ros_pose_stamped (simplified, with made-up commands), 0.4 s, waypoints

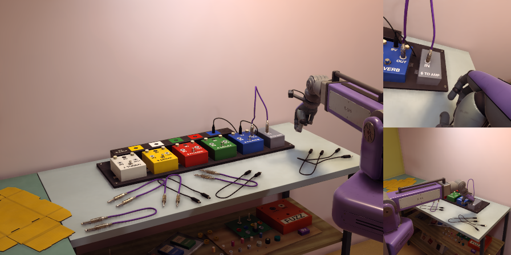R 543 -359 108, 7 24 -97, 60 -79 -15, 10, tips 17 28 104, 17 68 106, 6 36 87, -8 31 79, -18 32 70. Base. Camera -338 1301 797, 61 -72 -34, -77 -64 -2
pose: {position: {x: 0.5433, y: -0.3592, z: 0.1077}, orientation: {x: -0.943, y: -0.308, z: -0.072, w: 0.104}}
gripper: {position: 0.0095}
thumb: {thumb_x: 0.0174, thumb_y: 0.0277, thumb_z: 0.1042}
index: {index_x: 0.0175, index_y: 0.0685, index_z: 0.1056}
middle: {middle_x: 0.0061, middle_y: 0.0360, middle_z: 0.0868}
ring: {ring_x: -0.0084, ring_y: 0.0312, ring_z: 0.0785}
little: {little_x: -0.0175, little_y: 0.0324, little_z: 0.0700}
base: {forward: 0.0000, left: 0.0000, turn_left: 0.000}

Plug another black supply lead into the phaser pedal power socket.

pose: {position: {x: 0.5221, y: -0.3769, z: 0.0897}, orientation: {x: -0.986, y: -0.083, z: -0.092, w: 0.115}}
gripper: {position: 0.0092}
thumb: {thumb_x: 0.0177, thumb_y: 0.0276, thumb_z: 0.1036}
index: {index_x: 0.0179, index_y: 0.0685, index_z: 0.1051}
middle: {middle_x: 0.0060, middle_y: 0.0357, middle_z: 0.0869}
ring: {ring_x: -0.0085, ring_y: 0.0305, ring_z: 0.0769}
little: {little_x: -0.0174, little_y: 0.0326, little_z: 0.0708}
base: {forward: 0.0002, left: 0.0000, turn_left: 0.000}
